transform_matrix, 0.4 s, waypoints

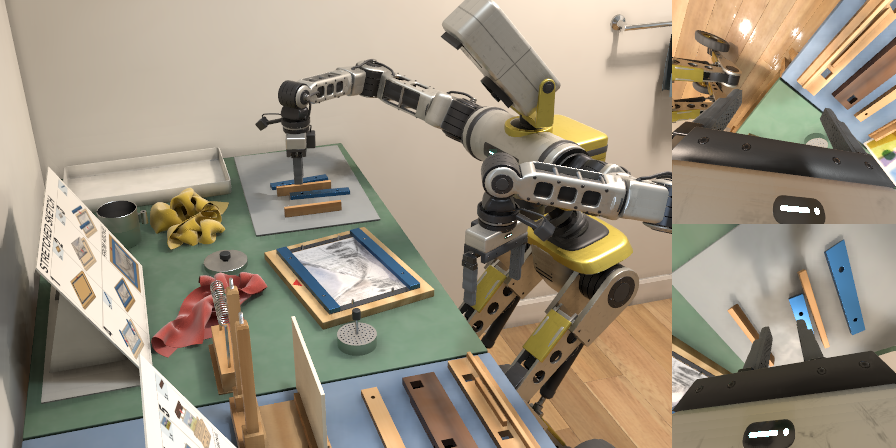R 417 -392 78, 0 0 -100, -46 -89 0, 35. L 391 346 149, 0 -1 -100, 97 22 0, 110. Base. Camera 1193 1332 933, -40 -79 -47, -88 47 -3
right matrix: 0.888 -0.461 0.003 0.417 -0.461 -0.888 0.000 -0.392 0.002 -0.001 -1.000 0.078; gripper: 0.035
left matrix: -0.222 0.975 0.005 0.391 0.975 0.222 -0.006 0.346 -0.007 0.003 -1.000 0.149; gripper: 0.110
base: 0.000 0.000 0.000

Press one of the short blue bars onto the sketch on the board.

right matrix: 0.983 -0.186 -0.003 0.375 -0.186 -0.983 -0.003 -0.484 -0.003 0.003 -1.000 0.066
left matrix: -0.222 0.975 0.006 0.391 0.975 0.222 -0.005 0.346 -0.006 0.004 -1.000 0.149
